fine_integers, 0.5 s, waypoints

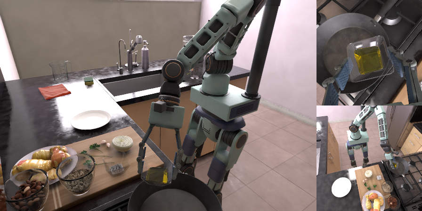R 556 319 145, 42 39 -82, 79 -59 12, 81. Camera 780 692 562, -46 -77 -45, -86 51 1
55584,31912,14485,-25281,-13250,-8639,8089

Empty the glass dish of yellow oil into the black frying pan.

55713,32342,14477,-25249,-13223,-8697,6399
